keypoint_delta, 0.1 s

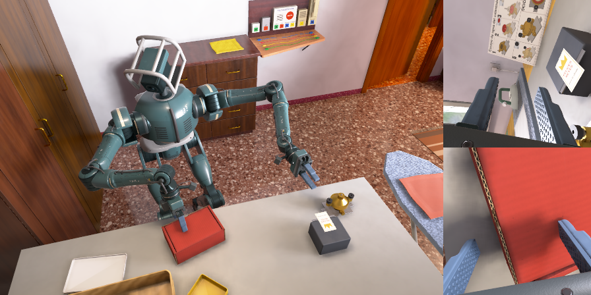R -203 971 679, 15 95 -27, 45 -31 -84, 90. L 306 868 767, 39 13 -91, -3 99 13, 42. Base. Camera 1836, -3 66 75, 100 5 0

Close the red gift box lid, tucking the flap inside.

R496462494509497503502503508 L502533494501500500501500500 B500500500
